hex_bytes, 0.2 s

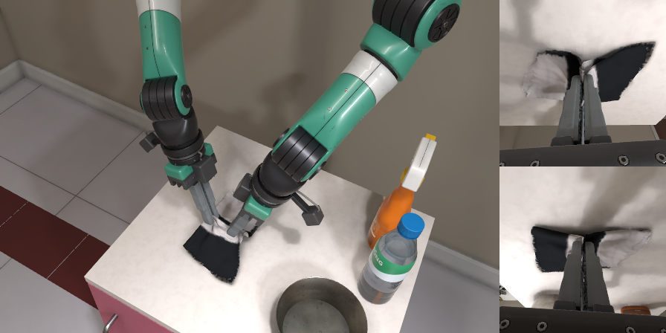R -25 682 488, 29 94 -20, 58 0 82, 3. L 20 683 464, -33 94 12, -34 0 -94, 3. Base. Camera 1451, 5 74 67, 100 -7 0

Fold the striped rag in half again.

7807E56B48F17E279EF2878981D6B570F7E285DFFF800800800
